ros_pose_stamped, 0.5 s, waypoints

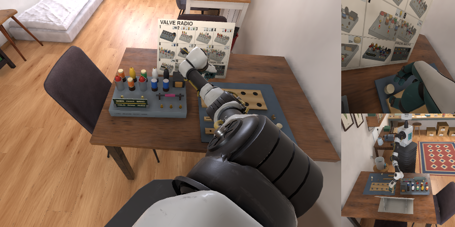R 368 -715 64, 0 0 -100, -16 -99 0, 33, tips 15 23 124, 23 71 125, 6 71 125, -10 40 66, -21 39 60. Base. Head -49 53. Camera 55 -63 698, 37 -45 -81, -75 -66 2
pose: {position: {x: 0.3680, y: -0.7147, z: 0.0642}, orientation: {x: -0.997, y: 0.080, z: 0.001, w: 0.001}}
gripper: {position: 0.0327}
thumb: {thumb_x: 0.0148, thumb_y: 0.0230, thumb_z: 0.1243}
index: {index_x: 0.0235, index_y: 0.0707, index_z: 0.1252}
middle: {middle_x: 0.0061, middle_y: 0.0706, middle_z: 0.1251}
ring: {ring_x: -0.0097, ring_y: 0.0403, ring_z: 0.0656}
little: {little_x: -0.0214, little_y: 0.0388, little_z: 0.0596}
base: {forward: 0.0000, left: 0.0000, turn_left: 0.000}
head: {pan: -0.852, tilt: 0.918}

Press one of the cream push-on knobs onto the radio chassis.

pose: {position: {x: 0.3668, y: -0.7209, z: 0.0537}, orientation: {x: -0.997, y: 0.081, z: -0.001, w: -0.002}}
gripper: {position: 0.0331}
thumb: {thumb_x: 0.0146, thumb_y: 0.0227, thumb_z: 0.1244}
index: {index_x: 0.0232, index_y: 0.0708, index_z: 0.1250}
middle: {middle_x: 0.0061, middle_y: 0.0710, middle_z: 0.1249}
little: {little_x: -0.0217, little_y: 0.0392, little_z: 0.0582}
head: {pan: -0.853, tilt: 0.916}
